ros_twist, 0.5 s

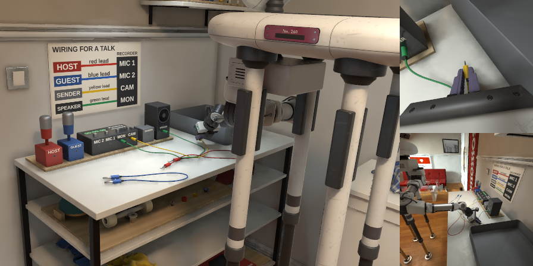R 757 -362 33, 68 -21 -71, -29 -96 0, 11. Base. Camera -467 974 600, 65 -71 -29, -73 -69 5

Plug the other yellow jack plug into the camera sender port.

twist: {linear: {x: 0.045, y: 0.197, z: 0.103}, angular: {x: -0.02, y: -0.12, z: 0.35}}
gripper: {position: 0.000}
cmd_vel: {linear: {x: 0.000, y: 0.000}, angular: {z: 0.000}}
